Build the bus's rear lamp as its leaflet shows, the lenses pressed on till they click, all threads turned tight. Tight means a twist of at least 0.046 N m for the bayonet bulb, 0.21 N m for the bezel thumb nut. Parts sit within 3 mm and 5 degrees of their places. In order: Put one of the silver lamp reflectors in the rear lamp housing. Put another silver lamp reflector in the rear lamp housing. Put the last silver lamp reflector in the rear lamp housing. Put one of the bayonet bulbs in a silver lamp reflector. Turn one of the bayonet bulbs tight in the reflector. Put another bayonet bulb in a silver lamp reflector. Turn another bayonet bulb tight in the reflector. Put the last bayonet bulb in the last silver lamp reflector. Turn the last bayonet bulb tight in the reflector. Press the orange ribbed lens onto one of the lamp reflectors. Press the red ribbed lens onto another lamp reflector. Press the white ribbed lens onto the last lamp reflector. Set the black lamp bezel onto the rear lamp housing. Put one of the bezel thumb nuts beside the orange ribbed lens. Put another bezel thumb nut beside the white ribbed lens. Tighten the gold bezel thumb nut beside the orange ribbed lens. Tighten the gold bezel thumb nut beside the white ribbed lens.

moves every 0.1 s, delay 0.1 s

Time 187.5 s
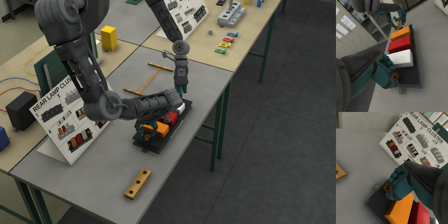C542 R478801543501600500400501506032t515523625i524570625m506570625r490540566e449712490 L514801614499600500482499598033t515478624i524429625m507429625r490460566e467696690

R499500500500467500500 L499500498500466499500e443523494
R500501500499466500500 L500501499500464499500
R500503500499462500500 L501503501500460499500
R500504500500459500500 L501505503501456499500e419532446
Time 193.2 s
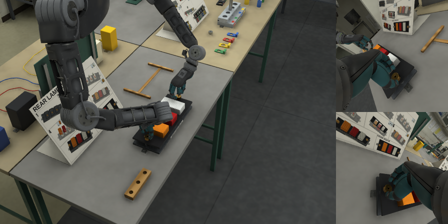C542 R478801543501600500432500573032t515523624i524569625m506570626r490540565e435714482 L514801614500600501557499582033t515477624i524430625m507429625r490460566e480698680

R500500500500450500500 L499500500499450500500
R500500500500458500500 L500500500500457499500e483491520
R500500499499463500500 L500501498500462499500
R500500500499465500500 L499500498499465499500e476502510
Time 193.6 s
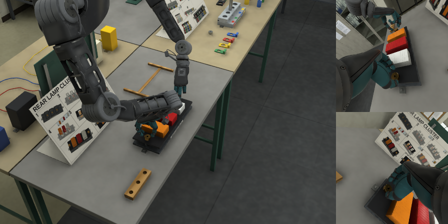C542 R478801543500600501401500516032t515523624i524569625m506570626r490540566e448712489 L514802614500600501493499600033t515477624i524430625m507429625r490460566e472694689

R500500501500468500500 L499500499499467500500e459514504
R499500499500470500500 L499500499499468500500
R500501499499469500500e510498512 L501500499500467500500
R500502500499464500500 L502502500500463500500
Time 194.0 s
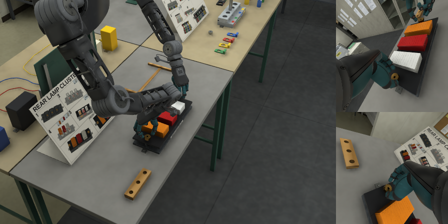C542 R478801543500600501404501471032t515523624i524569625m506570626r490540566e454711494 L514801613500600499449501586033t515477624i524430625m507429625r490460566e454702688

R499503501500460500500 L500504502501458500500
R500505499500462500500 L499507504502459500500e424531442
R500508499500467500500 L500509504502464500500e440523437
R501508501500477500500 L501509503502475500500e461514448
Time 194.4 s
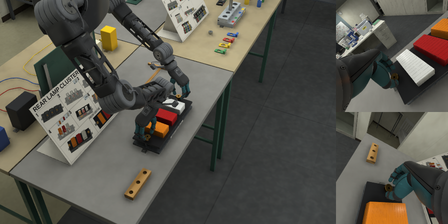C542 R478803543500600500432500426032t515523624i524569625m506570626r490540566e458710498 L514803613500600499412500548033t515477624i524430625m507429625r490460566e426714668

R500504500500489500500 L498506501501487500500e480507469
hold
hold
R500500501500500500500
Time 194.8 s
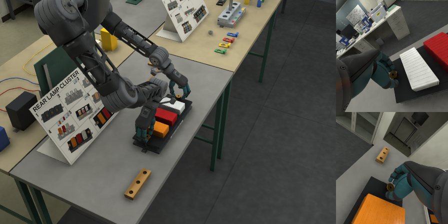C542 R478805543500600500445500417032t515523624i524569625m506570626r490540566e459709498 L514805614500600499405500533033t515477624i524430625m507429625r490460566e421715661

Rt500505500i500495500m500495500 Lt500495500i500504500m500505500
R500501500 L500501500
R500501500i500495500m500495500 Lt500495500i500504500m500505500
R500502500t500499500i500494500m500494500 L500502499t500499500i500504500m500505500
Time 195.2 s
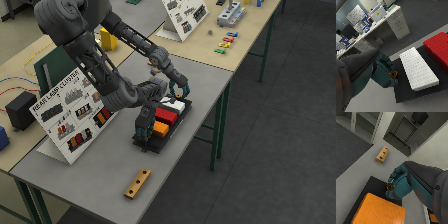C542 R478805543500600500445500417024t515526624i524565625m506566626r490540566e459709499 L514805614500600500405500533025t515474624i524433625m507434625r490460566e421715660

Lt500501500i500504500m500505500
Rt500501500i499499500m500499500 Li500504500m500501500
R500500501500507500500t501511498i499497498m500498498r500500499 L500500500500507500500i500505500m500499500
R500500501500518500500t501519495i498493497m500494496r500500497 L500500499500519500500t500498500i499500500m500501500
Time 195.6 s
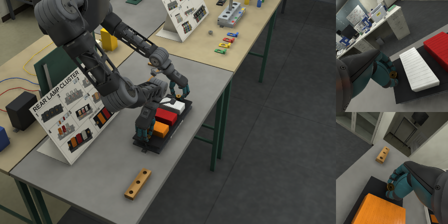C542 R478805543500600500444500417023t515525624i524563626m506563626r490540566e459710499 L514805613500600500406500533024t515475625i524437625m507436626r490460566e422715662

R500500501500528500500t502523493i498490497m500491496 L500500500500529500500t501490498i499503499m500506498r500500499e547485552
R500500500500533500500t502521493i498489497r500500497 L500501500500534500500t501481495i499506497m499509496r500500497e559479553
R500500500500535500500m500490496r500500497 L499500499499536500500t501477493i499509497m499511496
R500500500500534500500 L499500500499535500500t500478493r500500497e572471537
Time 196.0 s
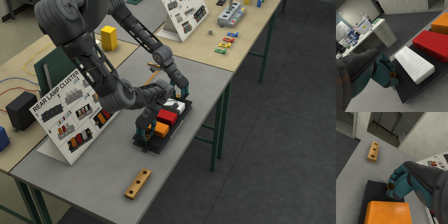C542 R478805543500600500416500445019t515529624i524563625m506563625r490540563e456711497 L514806613501600500426500568020t516474624i524439624m506438625r490460564e444708682

R500500500500530500500r500500497 L500500500499532501500t500478493r500500497e565472523
R499500500500527500500 L500500499499529501500m500510496
R500500500500526500500i498489496r500501497 L500500500499528500500r500500497
R500500500500527500500 L500500500500528500500t499479493r500499497
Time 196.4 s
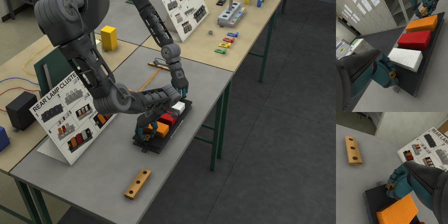C542 R478805543500600500401500484019t515529624i524563626m506563625r490540559e452712494 L514806613500600500461500592019t517473624i524440624m506438625r490460561e467697689

R499500500500531500500 L500500500500532500500
R500500500500535500500t503521494r500501498 L500500499499537500500t498479494r500499497
R500500500501539500500 L500500499499542500500
R500500500501546500500e465506482 L501500499500549500500
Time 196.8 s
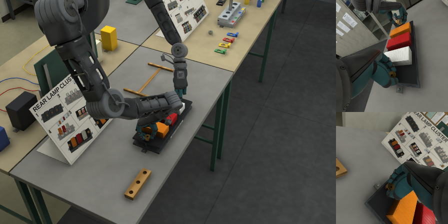C542 R478805543500600500404500530019t514528624i524563625m506563625r490542557e444713488 L514806614501600500506500600019t516472624i524439625m506437625r490459557e475697684

R500500500500552500500 L501500499500555500500m500511495r500499499
R500500500500555500500 L501500499500558500500
R500500500500556500500 L500500498500559500500
R500500500500557500500 L500500498500559500500t497480493r500499500
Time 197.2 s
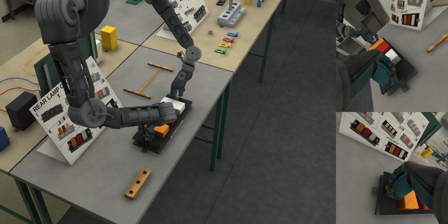C542 R478805543500600500449500586019t515528624i524563625m506563625r490542556e426715481 L514806614501600499573500568019t516472624i524439625m506437625r490458556e486700671

R500500500500556500500 L501500498501559500500
R500500500500556500500e443499504 L501499498501559500500e524498461
R500500500500554500500 L501499498501556500500
R500500500500544499500 L500499498500546500500
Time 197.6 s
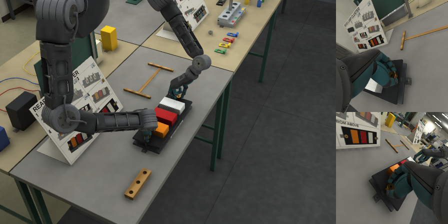C542 R478805543499600500525500597019t515528624i524563625m506563625r490542556e404715481 L514806615500600499600500494019t515472624i524440625m506437625r490457556e495700657

R500500500500532499500 L500499497500534500500
R500500500499517499500t504521493r500501500 L500499497500519500500
hold
hold
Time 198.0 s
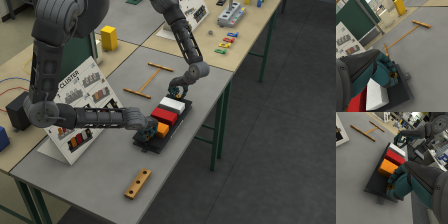C542 R478805543500600500560500580019t515528624i524563625m506563625r490543556e394715488 L514806615500600500589500455019t515472624i524440625m506437625r490457556e497699653

Rt504520494i498490497m499491497 Lt499480494i499506498
R500498500t501510498i499495499m500496499 Lt499491498i499503499m500506498
R500495500t499500500i500501500m501500500 L499498497t500501500i500499500m500499500
R500492500t500498500i500502500m501502500 L499495497t500502500i500498500m500498500
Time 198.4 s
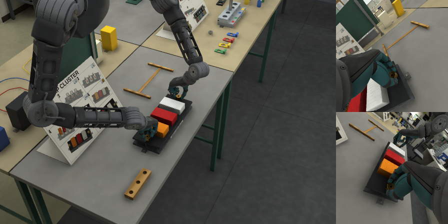C542 R478805543500600500560500580020t515528625i524564626m506563625r490543556e394715488 L514806615500600500589500455020t515473624i524439625m507436626r490457556e497699653

R500489500500498500500t500496499i500504499m500504499 L500492497500498500500t500504500i500496500m500496500
R499492499500488500500t500495500i500506500m499506500r500499503 L500491498500488500500t499505500i500493500m500493500r500501503
R500496500500475500500t500497500r500499505 L500491499500474500500t500504500i499492500m500494500r500502506
R501499499500460500500m500503500r500499505 L500495500500459500500t500501500m500497500r500503507e492499523
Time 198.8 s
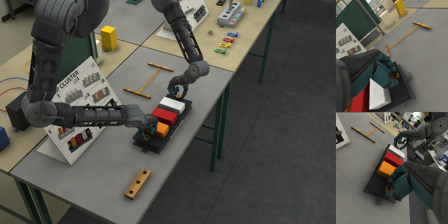C542 R478801543500600500551500586030t515523624i524569625m506568625r490542557e398714483 L514803614500600500594500465031t515478624i524433625m507431626r490458558e496699657

R501500501501449500500r500499505 L500498500500448501500t500499500i500498501r500501505e487499528
R501500500501444500500i499500500r500499505 L499500500500443501500r500500504
R500499500501443501500r500499504 L499500500500442500500i500501500
R499500501500443501500 L499501500500441500500r500500502
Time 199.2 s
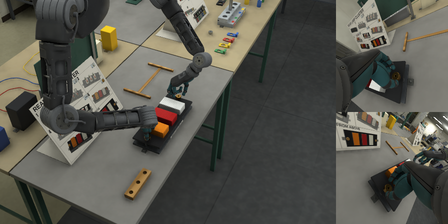C542 R478801543501600500484500599032t515523624i524570625m506570625r490541564e421714477 L514802613500600500593500536033t515478624i524429626m507429626r490460565e489699669

R500500500500442500500 L500501500499441500500e471495539
R500500500500442500500 L500500500499441500500
R500500500500444501500 L500500500499443500500
R500500500499453501500 L499500500499451500500
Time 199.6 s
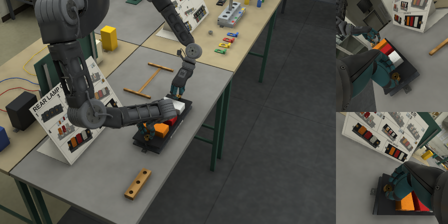C542 R478801543501600501418500557032t515523624i523570625m506570625r490541565e441713484 L514802613500600501537500593033t515477624i524430625m507429626r490460566e477696684

R500499500499461501500 L499500500500460500500
R500500499500466500500 L500500499500465499500
R500500500500468500500 L500500499500468499500e483499510
R500500500500470500500 L499500498499469500500e469509505
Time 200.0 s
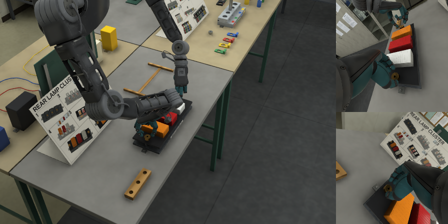C542 R478801543500600501400500506032t515523624i523570625m506570625r490541565e450712490 L514802614500600501481499598033t515477624i524429625m507429626r490460566e470694690

R500500500499472500500 L499500498499470500500e454519499
R500500500499472500500 L499500499500470500500
R500501500500469500500 L501501500500467500500
R500502500500464500500e509498511 L502503502501462500500
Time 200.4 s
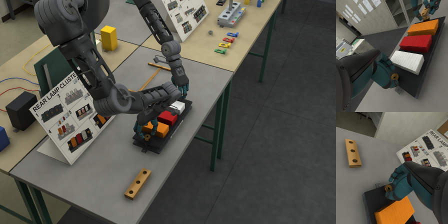C542 R478801543500600500406500465032t515523624i523570625m506570625r490541565e456710494 L514801613500600499443500582033t515477624i524429625m507429626r490460566e450703687

R500504499500461500500 L500505503501458500500e423532450
R499507500500463500500 L499508504501460500500e434526442
R501508500500469500500 L501509503501466500500e449520438
R501506501500480500500 L500508501501478500500e468512453
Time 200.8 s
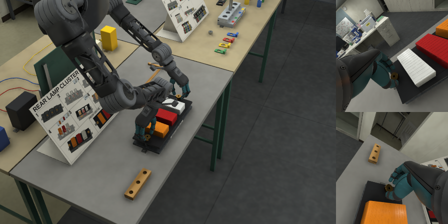C542 R478804543500600500436500423032t515523624i523570625m506570625r490541565e459709498 L515803613500600498409501541033t515477624i524429625m507429626r490460566e424714666

R500503500
hold
L501500500501500500500
hold
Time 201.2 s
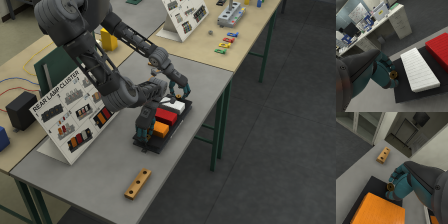C542 R478805543500600500446500416032t515523624i523570625m506570625r490541565e459709499 L514805614500600499404500529033t515477624i524429625m507429626r490460566e421715660

Rt500503500i500496500m500497500 Lt500496500i500503500m500504500
Rt500505500i500495500m500496500 L500500500t500495500i500505500m500506500
R500501500i500495500m500496500 Lt500495500m500506500
Rt500504500i500495500m500496500 L500501499t500500499i500505500m500506500
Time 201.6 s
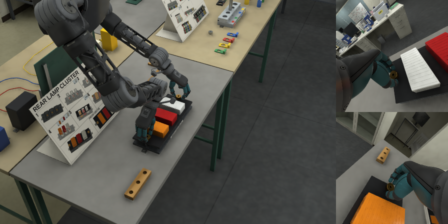C542 R478805543500600500446500416025t515526624i523566625m506567625r490541565e459709499 L514805614500600500404500529026t515474625i524433625m507433626r490460566e420715660

R500502500t500499500i500495500m500496500 L500502499t500501500i500505500m500506500
Ri500499500m500495500 Li500505500m500503500
Rt500507498i500497499m500498499 Li500505500m500500499
R500500501500509499500t501516496i499494498m500496498r500500498 L499501500500510500500t501493498i500502499m500504498
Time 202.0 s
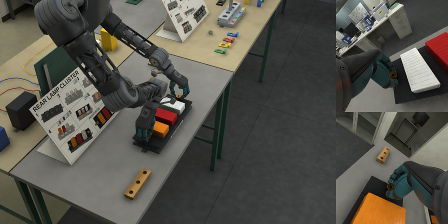C542 R478805543499600500446500416023t515525625i524564626m506564625r490541565e459709499 L514805613500600500404500529023t515476625i524437626m507438626r490460566e421715659

R500500501500522499500t502523493i499490496m499493496r500500497 L499501499500523500500t502485496i499505498m499508497r500500497
R500500501500531500500t502517495i499492497m500494497 L499500500500533500500t502478493i498508496m499513495e551483556
R499500500500535501500t502514496i499493498m500494498r500500497 L499500498499537500500i498509497r500500497
R499500500500536501500i498492498r500500497 L499500498499538500500t500479494r500500497e574471547
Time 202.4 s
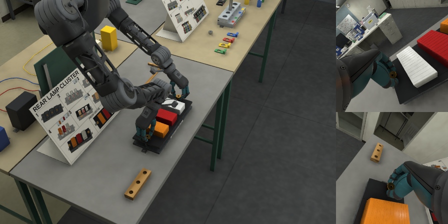C542 R478805543500600500423500437020t515529624i524563625m506564624r490541563e457711498 L514806613500600500419500558020t516474624i523439625m506438625r490460563e438710679

R499500500500533500500t502514496 L499500500499534501500t500481495i499506498m500510496e570471533
R499500499500528500500r500500497 L499500499499529501500t500479494i499507498m500510496r500500497
R499500500500524500500 L498500499499526501500r500499497
R499500500500523500500t502516496r500501497 L499500500500525500500t500478494e549478504
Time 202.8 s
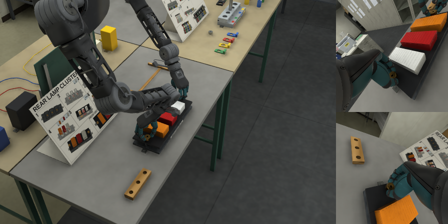C542 R478805543500600500403500476020t515529624i524563625m507564625r490541559e453712495 L514806613500600500452500588020t516474624i523439625m506439625r490459560e464699689

R499500500500523500500t502517495i498491497m499493497 L499500501500525500500t499478494r500499497e531489498
R499500500501527500500 L499501500500529500500
R499500500500531500500t503519494i498490497r500501499 L499500500499533501500
R499500500500534500500t503521494i499489497m500492497 L500500499499536501500t498480494i499509497m499512495r500499499
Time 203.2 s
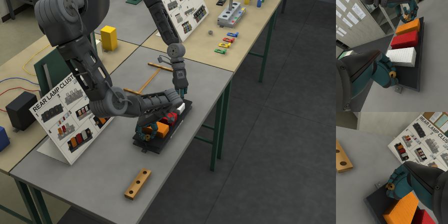C542 R478805543500600500401500512020t515529624i523563625m506564624r490542557e448713490 L514806614501600501488499599020t516473624i523439625m506438626r490458557e474696687

R499500501500540500500r499501499 L500500499499542500500
R499500501500548500500 L500500499500550500500
R500500500500554500500t503521493 L500500499500556500500
R500500500501556500500e449503483 L500500499500559500500
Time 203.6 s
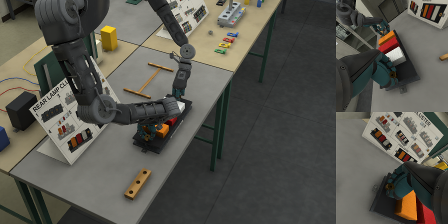C542 R478805543500600499425500567019t515528624i524562625m506563624r489543556e435714483 L514806614500600500548500588019t516473624i524439625m505438626r490457556e482699677

R500500500501557500500 L500500499500560500500
R500500500500557500500 L501500499501560500500
R500500500500557500500 L501500499501559499500e525499460
R500500500500556499500 L501500499500559499500
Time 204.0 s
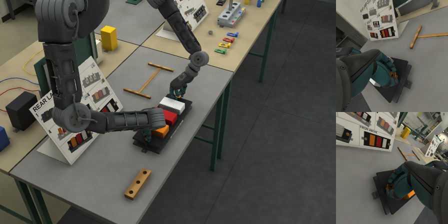C542 R478805543499600500496500600019t515529624i525563626m506563625r489543556e413715479 L514806614500600499597500525019t516473624i524439625m505438626r490457556e493700662

R500500500500550499500 L501499499500552500500t497480493i498508497
R500500500499539499500 L501499498501541500500
R501500500499524499500 L501499498501526500500
R501500500499511499500 L501499497501512499500
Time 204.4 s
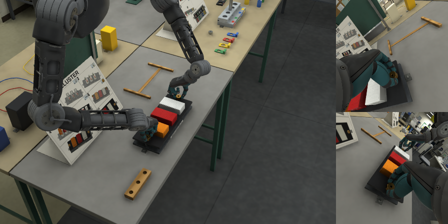C542 R478805543499600500556500583019t515529624i525563626m506564625r489543556e396715486 L514806615500600499592500460019t515473624i523439625m505438626r490457556e497699653

hold
hold
hold
Rt504519494i497489496 Lt497481494i499507498
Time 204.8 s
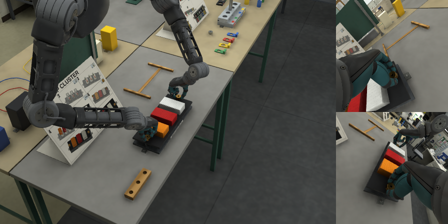C542 R478805543500600500560500580019t515529624i525563626m506564625r489543556e395715487 L514806614500600500589500455019t515473624i524439625m505438626r490457556e497699653

R501498500t502509498i499495499m500496499 Lt498491498i499504499m501506498
R501495500t499500500i501500500m500501500 L500498498t500501500i500499500m500499500
R500492500t499498500i501502500m500502500 L500495498t500502500i500498500m500498500
R500489500500498500500t500496500i500504500m500504500 L501492498500498500500t500504500i500496500m499496500
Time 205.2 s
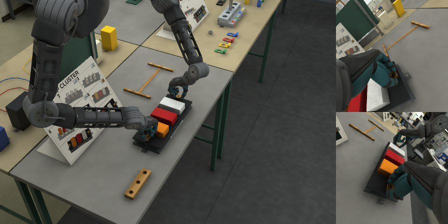C542 R478804543500600500560500580022t515527624i525564626m506565625r489543556e394715487 L514805614500600500589500455023t515475624i524437625m505436626r490457556e498699653

R500492500500488500500t500495500i499507500m500505500r500499503 L501491499500488500500t500505500i500493500m500492499r500501503
R500496500500475500500t500497500r500499505 L500492500500475500500t500503500i500493500r500501505
R501499499500460500500i499503500r501499505 L499495500500460500500t500501500i500495500m501496499r500501505e492499523
R500500500500449500500r501499506 L499498499499449500500t500499500m501499500r500501506e488499529
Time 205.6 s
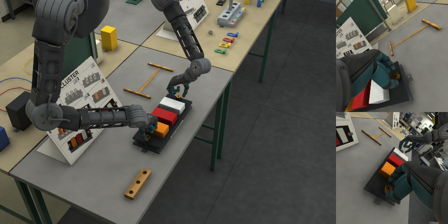C542 R478802543501600500532500595032t515523624i524571626m506570625r489542560e404714479 L514802614500600500599500486034t515479624i524429625m505429625r490458560e496698659

R500500499501444500500r500499505 L500500500499444500500r500501505
R499499501501443501500r500499504 L499500501500442501500r500501504
R499500500501443501500 L499501500500442501500
R500500500500443501500 L500500499499442500500
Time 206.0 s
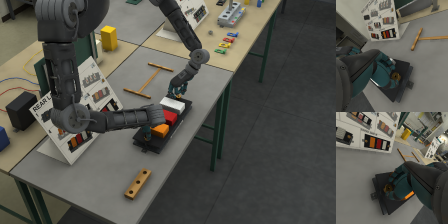C542 R478801543501600500456500590032t515523624i524571626m506570625r490540565e427713478 L514802613500600501579500561034t515478624i524429625m506429625r490460566e487698673

R500500500500443500500r500500501 L500500500499442500500e471493538
R500500501500444500500 L499500500499443500500
R500500500500450501500 L500500500500449500500
R500500499499456501500 L499500499500456500500
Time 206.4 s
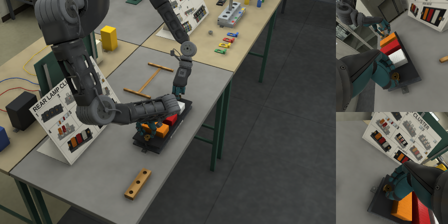C542 R478801543501600501406500534032t515523624i524571626m506570625r490540566e445712485 L514802614500600501514499599034t515478624i524429625m506429625r490460566e476695686

R500500499499460500500e522498519 L499501499500460500500e473501514
R501500500499464500500 L499500499499464499500e464509509
R499500500500467500500 L498500499499466499500e453517502
R500500500500469500500 L500500499500468499500e445523494
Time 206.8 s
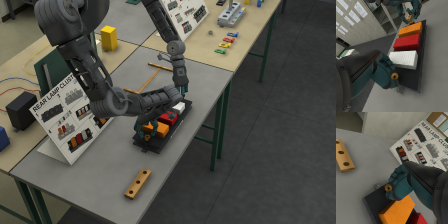C542 R478802543500600501401500483032t515523624i524571626m506570625r490540566e452711492 L514802613500600500463500593034t515478624i524429625m506429625r490460566e463698690

R500501499500467500500 L501501499500465500500
R500502500499463500500 L501503500500461500500
R500504500499460500500 L500505503501458500500e420532449
R500506500500463500500 L499508504502461500500e431527440
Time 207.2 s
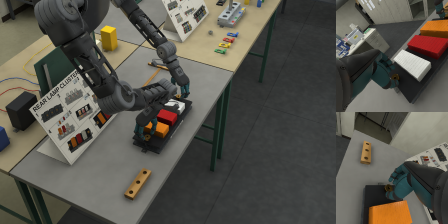C542 R478802543500600500423500437032t515523624i524571626m506570625r490540566e458710497 L514802613500600498422501562034t515478624i524429625m506429625r490460566e435710678

R500509500500469500500 L500509503502467500500
R501507500500481499500 L500508501501479500500
R500503500500492499500 L499504500501490500500
L500501501
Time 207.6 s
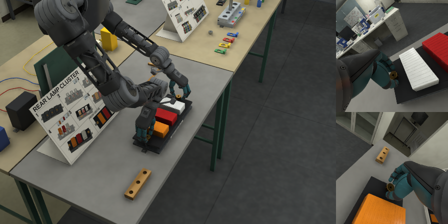C542 R478805543500600500445500416032t515523624i524571626m506570625r490540566e460709499 L514805614500600499406500534034t515478624i524429625m506429625r490460566e421715660

hold
hold
hold
Rt500505500i500493499m500496500 Lt500496500i500504500m500505500
R500501500 L500501499
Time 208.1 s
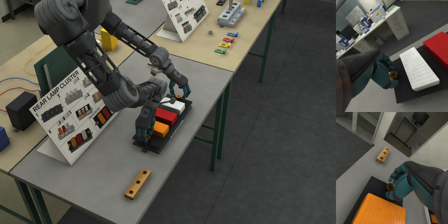C542 R478805543500600500445500416030t515524624i524569626m506569625r490540566e460709499 L514805614500600500406500534032t515477624i524430625m506430625r490460566e420715660

R500502500t500505500i500494500m500496500 L500502500t500496500i500505500m500505500
Rt500499500i500496500m500496500 Lt500496500i500505500m500505500
Ri500501500m500496500 L500501500t500501500i500505500m500505500
R500501500500502500500t500502499i500499499m500501500 L500500499500502500500i500505500m500505500
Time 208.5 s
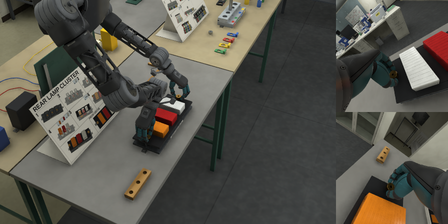C542 R478805543500600500445500416024t515525625i524564625m506564625r490540566e460709499 L514806614500600500406500534023t515474624i524435625m506436626r490460566e421715659

R500501501500512500500t501512498i499496499m500498499r500500499 L500500499500511500500t500496499i500501499m500502499
R500500501500524500500t502518496i499492498m500495498r500500497 L500500499500522500500t501487497i499503499m500504498r500500498
R500500500500535501500t502514497i499493499m500495498 L499501499500531500500t501481495i499505498m500506496r500500497e549484553
R499500500500542501500t502514496i498491497m500494497r500500497 L499500497499537500500
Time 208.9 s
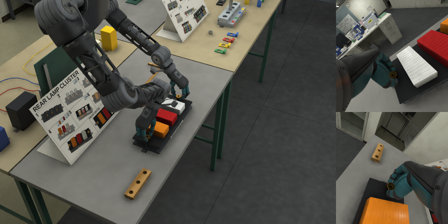C542 R478805543500600500423500436020t514529624i524564625m506565625r490541564e458710498 L514806613500600501418500557021t516473624i524437625m506437625r490460564e432712673

R499500499500541500500r500500497 L499500497499537500500t501482495i499506498m500508497r500500497
R499500499500536500500t502515495i498491497 L499500498499532500500t503479494i499506498r500500497e571470532
R499500499500531500500t502517495i498490497m499493498r500500497 L499500498498528501500t502478494m500509497
R499500500500530501500t502519494r500501497 L499500498499526501500r500500497e557475509
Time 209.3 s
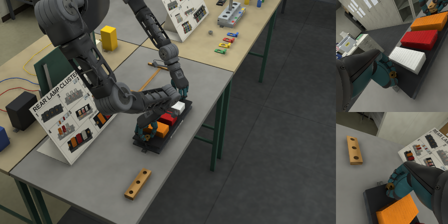C542 R478806543500600500401500484020t515529624i524563625m506564624r490541561e453711494 L514806613500600500452500588020t515473624i523438624m506437625r490460561e460701688

R499500500501530500500t503520494i498489497m499492498 L499500499499526501500
R499500500501530500500m500492497r500501497 L498500498499527500500
R499499500500530500500m500493497 L499500498499528500500i499507498r500499498
R499500501500533500500r500501498e477504488 L499500498499530500500
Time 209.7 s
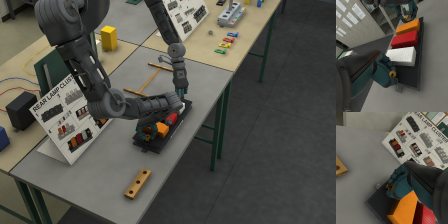C542 R478805543500600500403500526020t515529624i524563625m506563625r490542557e447713489 L514806614501600500486500599020t516472624i524437625m507437625r490459558e474695688

R499500501500542500500 L499500498499537501500
R499500500500551500500 L499500498500545500500t501480494i498508498m499510496r500499499
R500500500500555500500 L499500498500549500500
R500500500500556500500 L499500498500550500500
